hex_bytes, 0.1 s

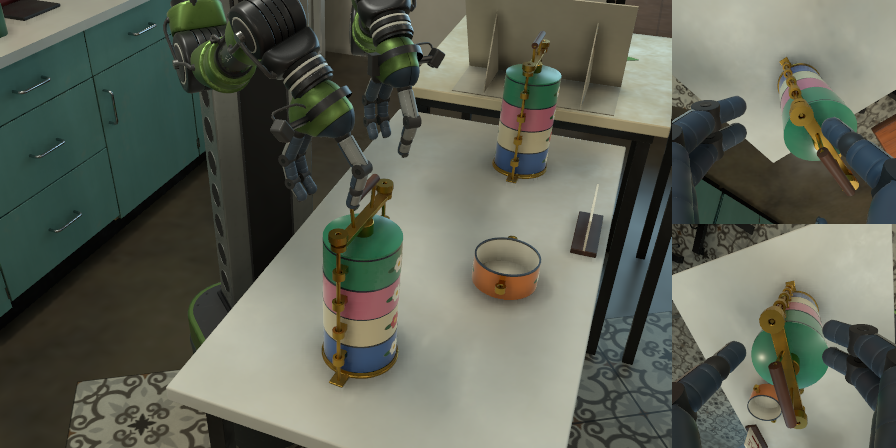R -12 501 839, 7 99 -8, -82 11 56, 59, tips 0 -39 146, 12 37 147, -12 37 146. L 83 499 998, -2 100 -8, 42 -7 -91, 58, tips 0 38 145, 12 -37 147, -12 -37 147. Base. Camera 842, 0 55 84, 100 0 0

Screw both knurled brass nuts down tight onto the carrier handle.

7DB89772A8B085880485380080080080080080080080080086972C7307477AB80386E800800800800800800800800800800800800
